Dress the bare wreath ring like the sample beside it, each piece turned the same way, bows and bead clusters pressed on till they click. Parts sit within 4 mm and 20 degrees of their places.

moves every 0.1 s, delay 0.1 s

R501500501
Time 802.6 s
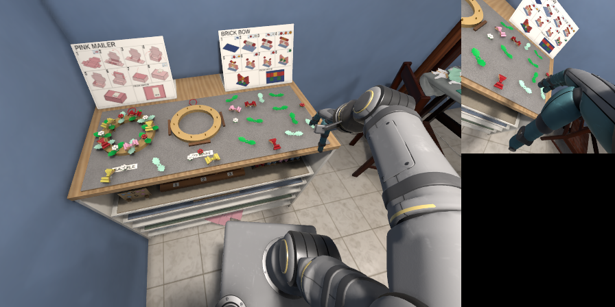C554 R564595336500600500505500600081t513490603i518589604m503590605e542546235

B505499505
B517495515
B529492525
B532491528
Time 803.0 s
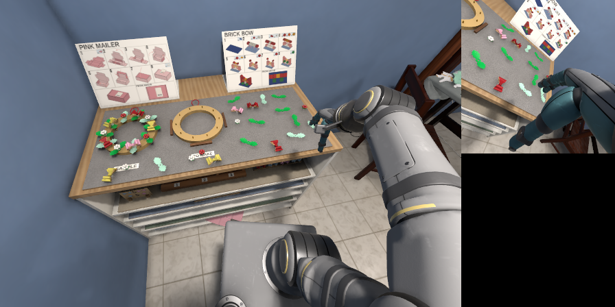C554 R564595336501600501505499600081t513490603i518589604m503590605e542546235

B523493521
hold
B502500502
hold
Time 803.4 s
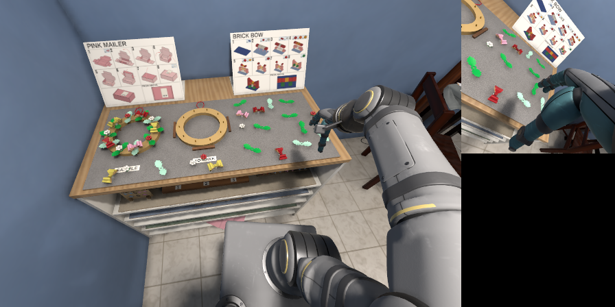C555 R564595336500600500505500600081t513490603i518589604m503590605e542546235

B502500502
B504499503
B506498505
B506498505
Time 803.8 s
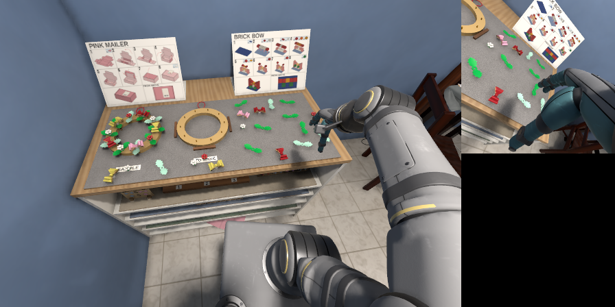C554 R564595336500600500505500600081t513490603i518589604m503590605e542546235

R500500501 B507498506
B507498507
B508497507
B509497508
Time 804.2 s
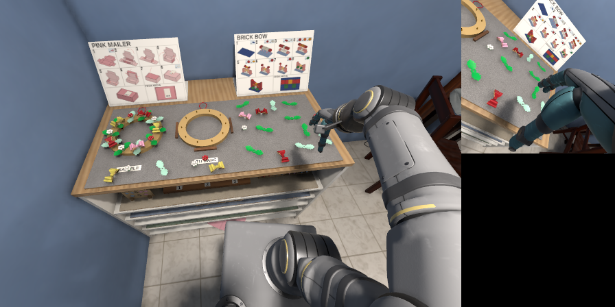C555 R564595336500600500505500600081t513490603i518589604m503590605e542546235

B510497508
B510497509
B510497509
B510497510
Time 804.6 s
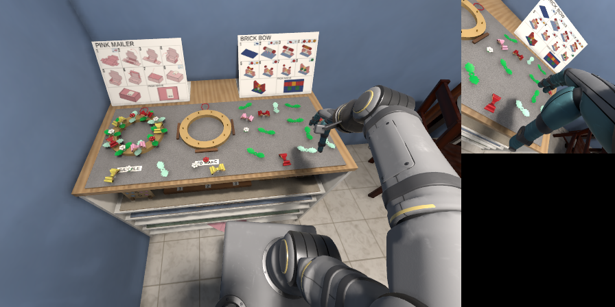C554 R564595336500600500505500600081t513490603i518589604m503590605e542546235

B511497510
B511497510
B511497509
B510497509
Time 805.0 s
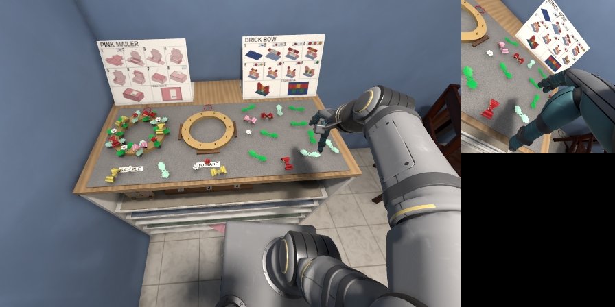C554 R564595336500600500505500600081t513490603i518589604m503590605e542546235

B510497509
B510497509
B510497509
B509498508
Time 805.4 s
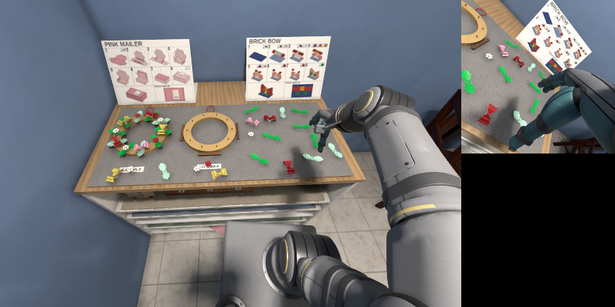C554 R564595336500600500505500600081t513490603i518589604m503590605e542546235

B509498508
B508498507
B507498506
B506498505
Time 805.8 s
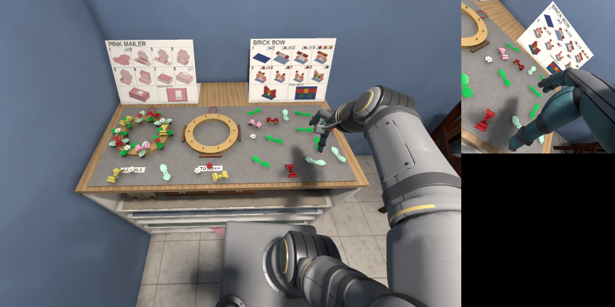C555 R564595336500600500505500600081t513490603i518589604m503590605e542546235

B505498505
B504499504
B503499503
hold
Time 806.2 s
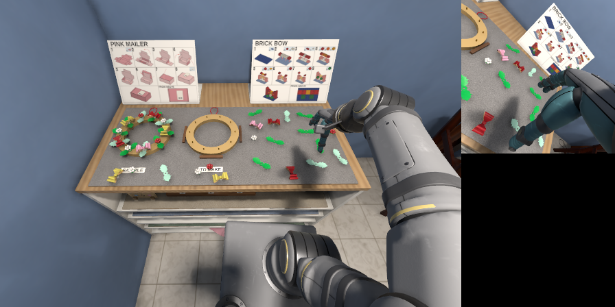C555 R564595336500600500505500600081t513490603i518589604m503590605e542546235

B501499501
hold
hold
B501500501
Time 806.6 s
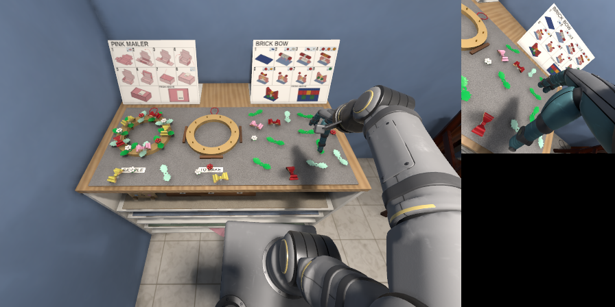C554 R564595336500600500505500600081t513490603i518589604m503590605e542546235

B502500501
B503500502
B503499502
B503499503
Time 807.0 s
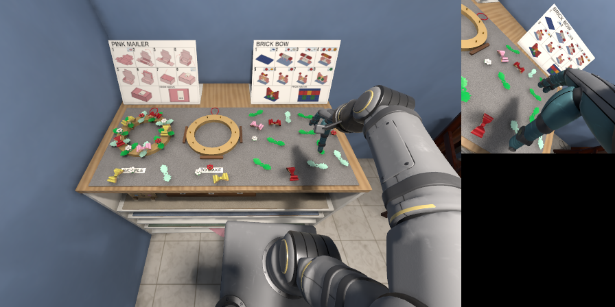C554 R564595336500600500505500600081t513490603i518589604m503590605e542546235

B503499503
B503499503
B504499504
B505499504
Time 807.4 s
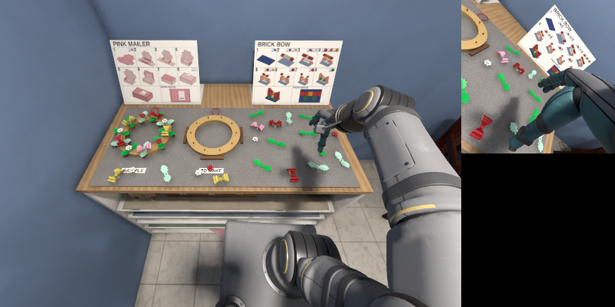C554 R564595336500600500505500600081t513490603i518589604m503590605e542546235

B505498504
B505498504
B505498505
B505499505
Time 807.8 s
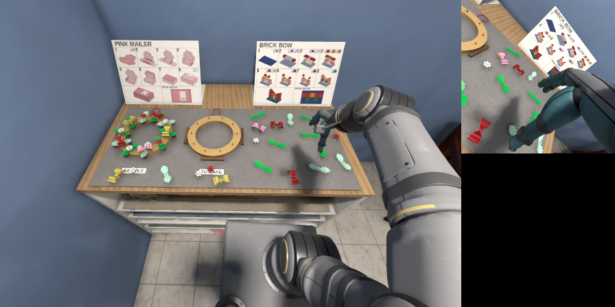C554 R564595336500600500505500600081t513490603i518589604m503590605e542546235

B505499505
B505499505
B506498505
B506498505
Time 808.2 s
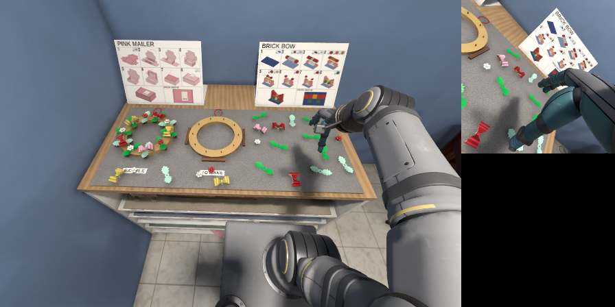C554 R564595336500600500505500600081t513490603i518589604m503590605e542546235

B505498504
B505499504
B505499504
B505499504
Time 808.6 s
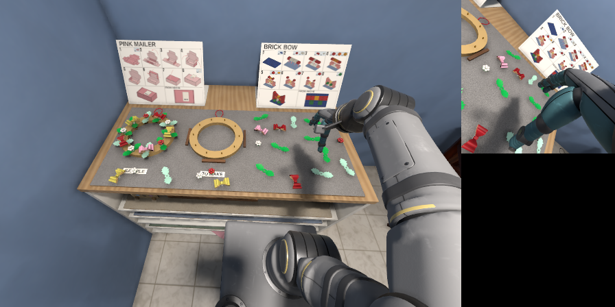C554 R564595336500600500505500600081t513490603i518589604m503590605e542546235

B504499504
B504499504
B503499503
B503499503
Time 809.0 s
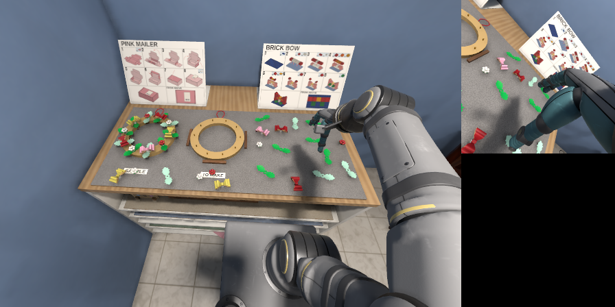C554 R564595336500600500505500600081t513490603i518589604m503590605e542546235

hold
B502499502
hold
B502499501
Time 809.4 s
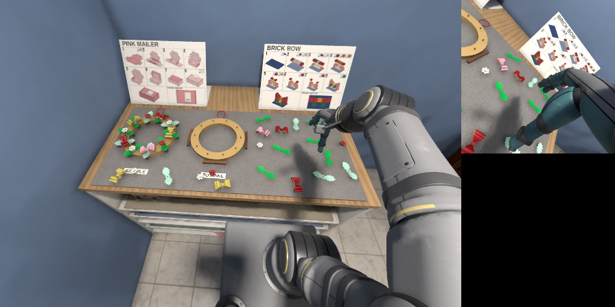C554 R564595336500600500505500600081t513490603i518589604m503590605e542546235

hold
hold
hold
hold
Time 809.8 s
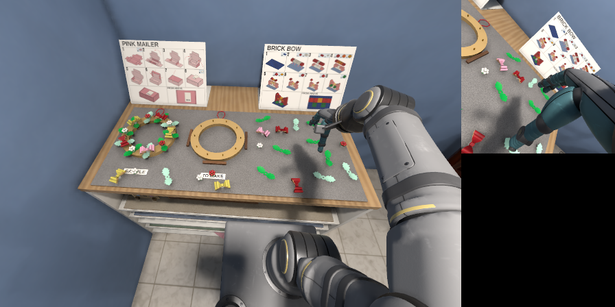C554 R564595336500600500505500600081t513490603i518589604m503590605e542546235

Rm500499500
Ri498500500m500487500
Ri497500500m500460488
Ri496500500m501453471
Ri497500500m502463460
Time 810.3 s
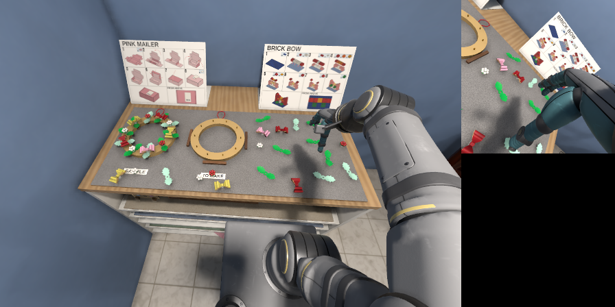C554 R564595336500600500505500600079t513490603i516589604m503574604e542546235

Ri498500500m502483468
hold
hold
Rm500500498
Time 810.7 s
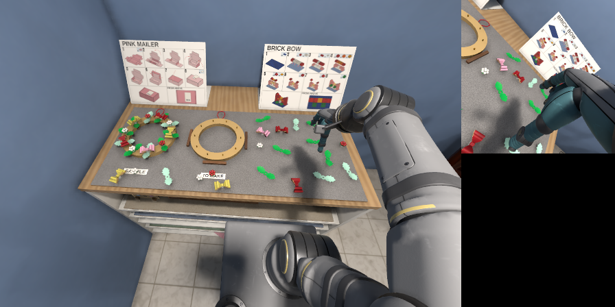C554 R564595336500600500505500600061t513489603i513589604m505537564e542546235

R508500503500503500500t500505501i500495501
R520500506500509500500t500509500i499490498
R533509510500517500500t500512495i500489495
R542526513500522500500t500513489i500488488
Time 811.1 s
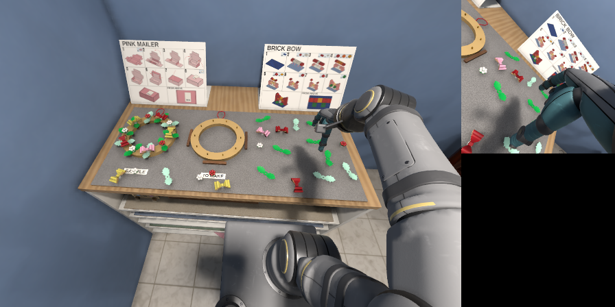C554 R566595336500600500508500600053t513494604i513583605m505537562e542546236

R545546514500525500500t500512487i500489488
R543563514500525500500t500511491i500490492
R540573512500525500500t501511495i501490497
R538579510500525500500t500506499i500498499
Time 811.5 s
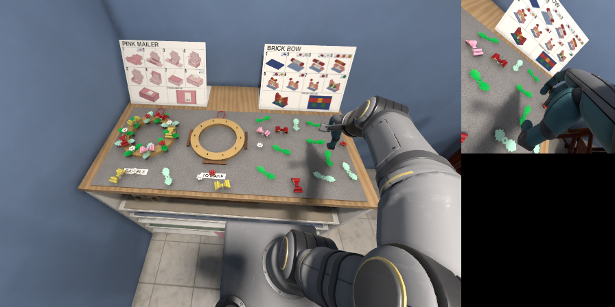C554 R579606340500600500532500595030t513510592i513568592m505537562e541543245

R542571508500527499500t501510497i502489497m500500498
R551554507500532499500t500502500i500497500m500500501
R560536505501536500500m500500501
R568522503501540500500t500499500i500501501m500500501
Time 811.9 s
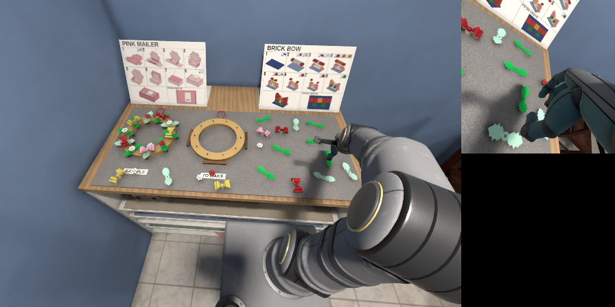C555 R592629343500600499559501581015t514519590i514558590m505537561e545542262

R569520500501541499500t500506498i501492497m500500498
R567523496501541499500t500501500i500501500m500500499
R556532494500536498500m500500501
R542539494500529498500t500497501m500500501
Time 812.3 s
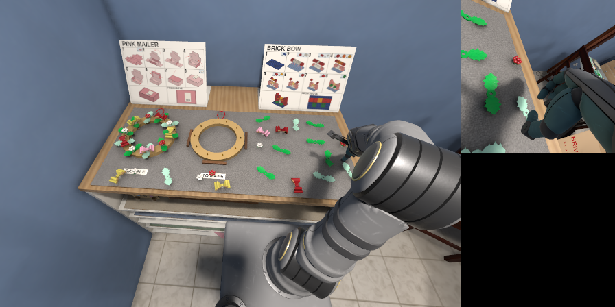C555 R612636343499600500587501549012t514521590i515555590m505537561e554545276

R526537496500520498500
R513525498
R505512499
hold
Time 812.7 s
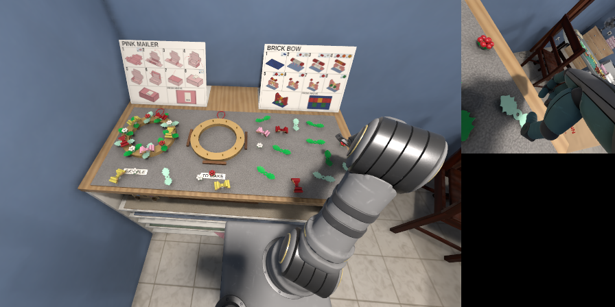C555 R623647342500600500597500525017t514519591i514560591m505537562e559550287

hold
hold
hold
R500502500
R500504500
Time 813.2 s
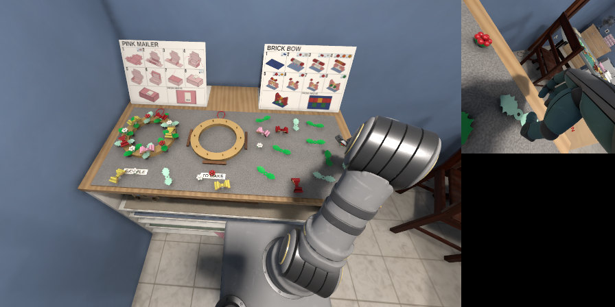C555 R623648342500600500597500523017t514519591i514561591m505537562e559550288

R499507500
R499507500
R499508500
R498508501
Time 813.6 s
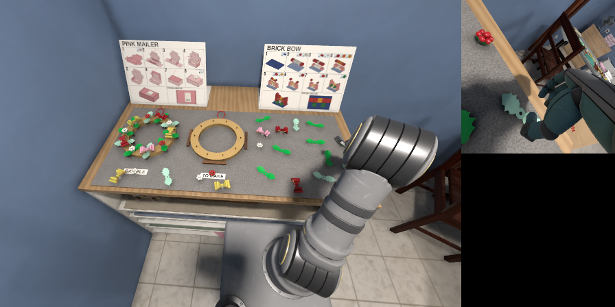C555 R623650341500600500597500523017t514519591i514561591m505537562e559551290

R498508501500499501500
R499507501
R500507500
R500507500500500500500
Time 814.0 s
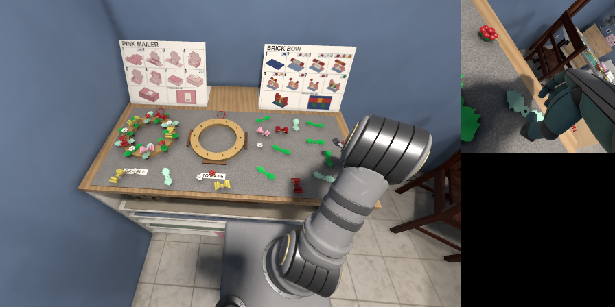C555 R623652342500600500597500524017t514519591i514561591m505537562e559552291

R500508500
R500508500
R500508500
R500508500
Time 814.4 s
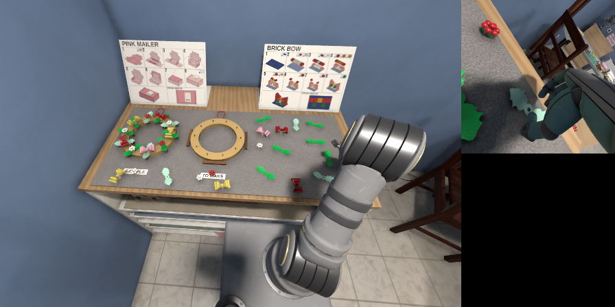C555 R623655342500600500597500524017t514519591i514561591m505537562e559553293

R500508500
R500508500
R500506501
R500505501
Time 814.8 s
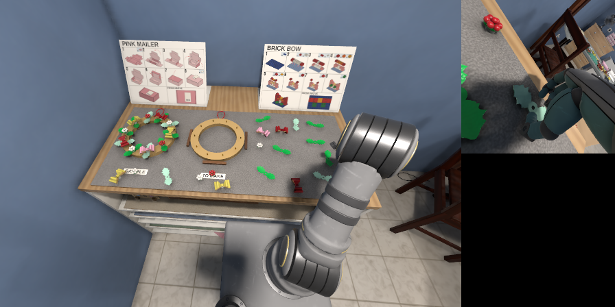C555 R622658341500600500597500524017t514519591i514561591m505537562e559554295

R501505500
R501505500
R501505500
R500500500i500500501
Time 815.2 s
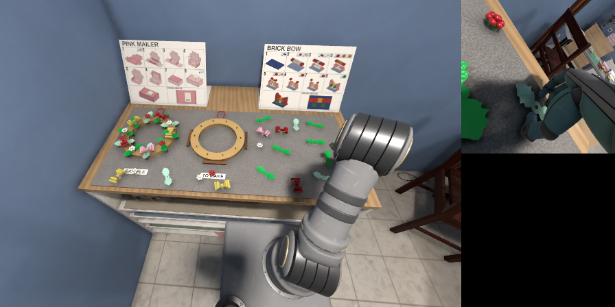C555 R623659342500600500597500524017t514519590i514560591m505537562e559555296

hold
hold
hold
hold
hold
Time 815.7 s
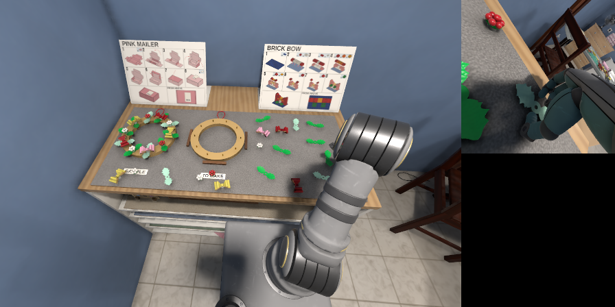C555 R623659342500600500597500524017t514518590i514560591m505537562e558555296

Ri499501501
R499501500t501503500i500498501
Rt500505500i500495500
Rt501505500
Ri500495500
Ri500495500
Rt500501500i501495500
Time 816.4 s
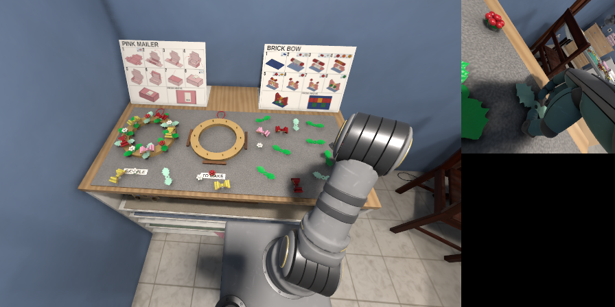C555 R622659342500600500597500524011t515523591i514556591m505537562e558555296

Rt500502500i501495500
Rt500503500i501495500
Rt500503500i500496501
R500501500t499500500i500499500
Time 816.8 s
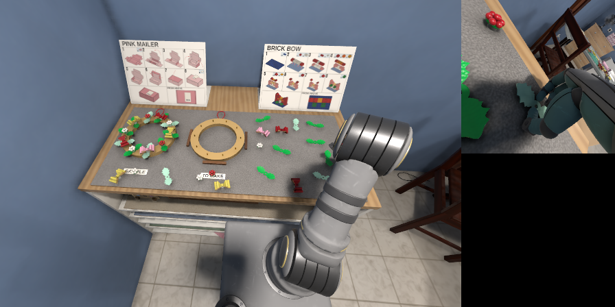C555 R622659342500600500597500524007t515525591i515552591m505537562e558555296

Rt500501499i500498499m500500499
Rt500502498i500497498m500500497
Rt500503499
Rm500500497
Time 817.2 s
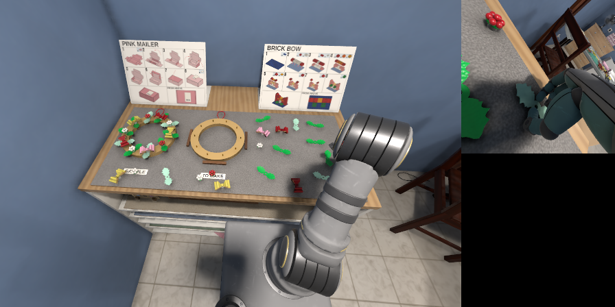C555 R622659342500600500597500524006t514525590i515551591m505537561e558555296

Rm500500497
hold
hold
R498489501500499500500m500500498
R493476503500496500500
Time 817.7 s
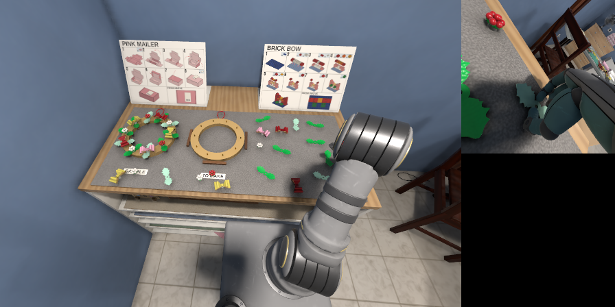C555 R622659341500600500597500524006t514525590i515551591m505537557e558555296

R477465512500490500500
R459462521500483500500
R442471529500477500500
R432481534500473500500
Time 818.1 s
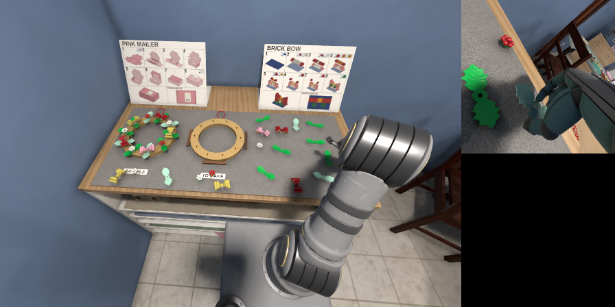C555 R614649345500600500594500535006t514525591i515551591m505537556e556550289

R427491536500472500500
R425497538500471500500
R425499538500471500500
R425500538500471500500
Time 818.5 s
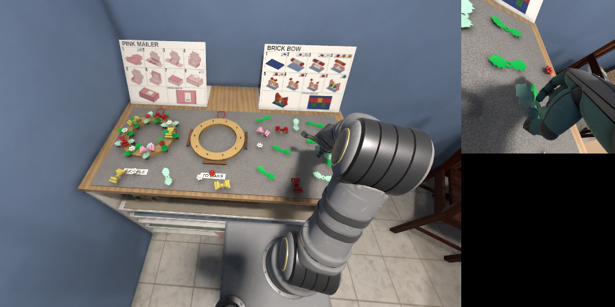C555 R592646357500600500579500562006t514525591i515551591m505537556e550547284

R425500537500471500500
R424501537500470501500
R424500537500470501500
R425500538500470501500
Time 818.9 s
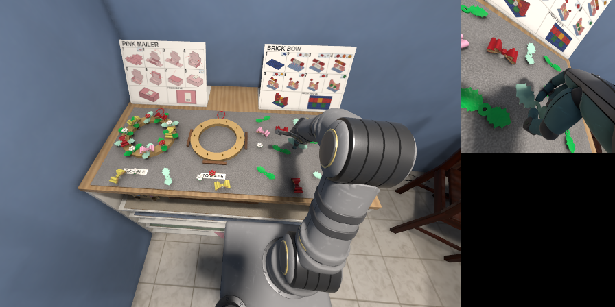C555 R568646368501600500555500584006t514525591i515551591m505537556e547547286

R425500538500471501500
R425500538500471501500
R425500537500471501500e503516526
R425500537500471500500e505519529
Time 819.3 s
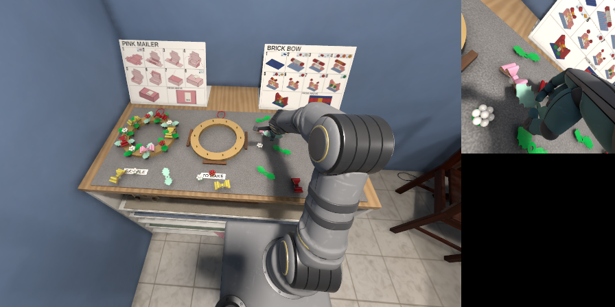C555 R544646380500600500526500597006t514525591i515551591m505537556e545550292

R425500537501471501500
R427499537501472501500
R435499533501474501500
R447499527500479501500
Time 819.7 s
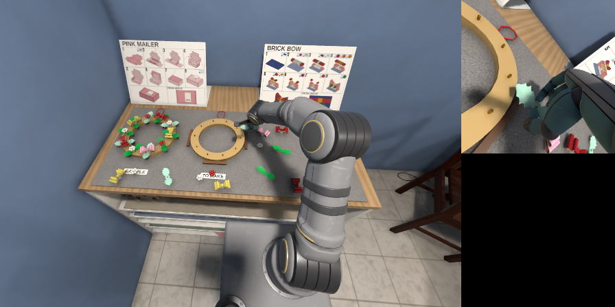C555 R520646392501600500494500600006t514525591i515551591m505537556e547557301

R466499518500486501500
R482500510
hold
R499500501
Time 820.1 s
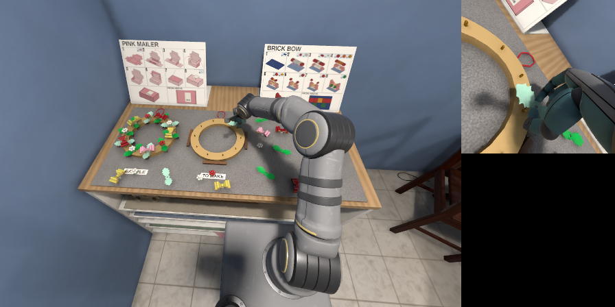C555 R509646397500600499479501598006t514525591i515551591m505537556e547564309

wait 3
R501499500
hold
R501499500
hold
hold
R501506501
R502513501500501500500
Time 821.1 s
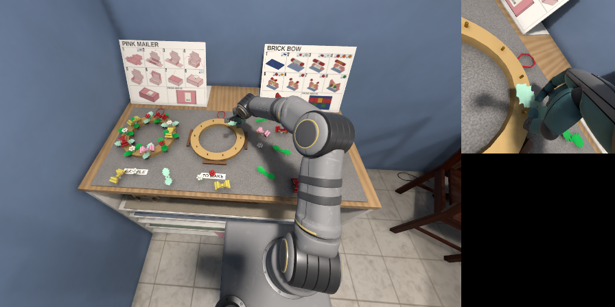C555 R509646398500600500479500598006t514525591i515551591m505537556e547565309

R502517501
R501516500
R500512500
R501510500
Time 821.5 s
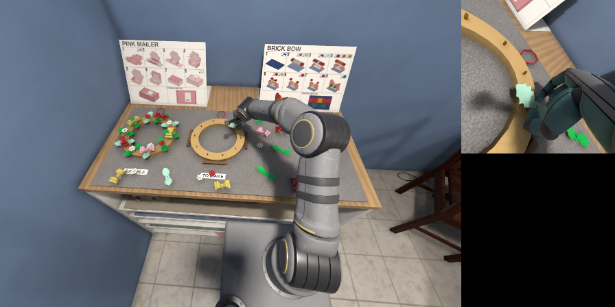C555 R509650398500600500479500598006t514525591i515551591m505537556e546566310

R501508500
R501507500
R500505500
hold
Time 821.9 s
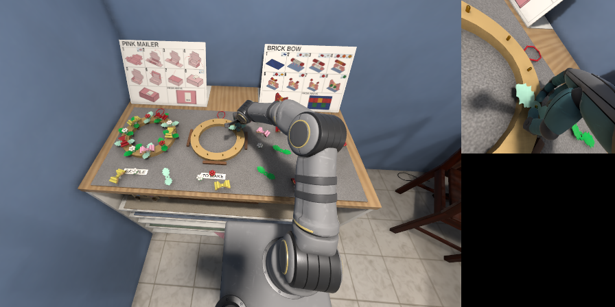C555 R509653398500600500480500598006t514525591i515551591m505537556e545567311

hold
R501500500
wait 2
Rt500502499i500499500
Rt501500500i500499500
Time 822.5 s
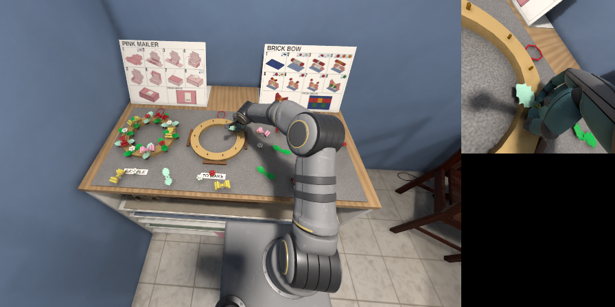C555 R509654398500600500480500598006t514525591i515551591m505537556e545568311

Rt500499500i500501500
Rt500498500i500502500
Rt500497500i500503500
Rt500499500i500503500m500500503
